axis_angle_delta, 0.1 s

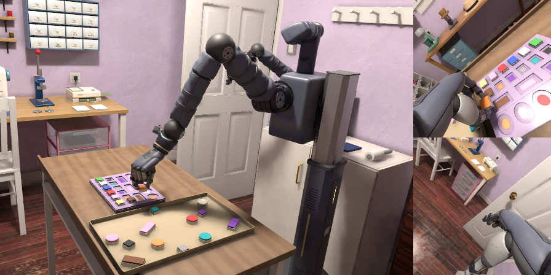R 540 -184 313, 0 0 -100, 100 0 0, 96, tips 15 -12 123, 21 106 124, 4 106 125, -13 107 122, -28 104 102. L 237 684 70, -1 0 -100, -26 -97 0, 11, tips 15 -28 124, 16 -64 125, 7 -45 63, -10 -43 56, -22 -42 51. Camera -648 1389 616, 63 -72 -30, -73 -67 8

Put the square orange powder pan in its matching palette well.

right position: 0.1 0.0 0.0; rotation: 0.23 0.82 -0.52 0.1
left position: 3.7 2.2 -0.7; rotation: 0.01 -0.24 0.97 2.1; gripper: 0.0; thumb: 0.1 -1.1 -0.3; index: 0.1 1.1 -0.3; middle: 0.0 0.0 0.1; ring: 0.0 0.0 0.0; little: 0.0 0.0 0.0
